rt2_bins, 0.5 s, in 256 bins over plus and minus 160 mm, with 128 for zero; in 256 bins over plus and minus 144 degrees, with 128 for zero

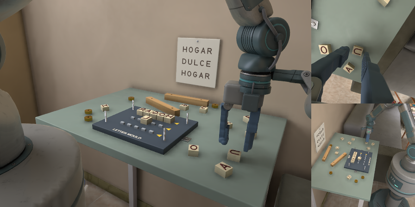R 69 -539 48, 0 0 -100, -63 -78 0, 37. Base. Camera -348 -220 311, 92 -22 -32, -22 -97 2

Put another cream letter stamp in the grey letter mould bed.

0 127 130 107 128 128 128 149 128 128 128
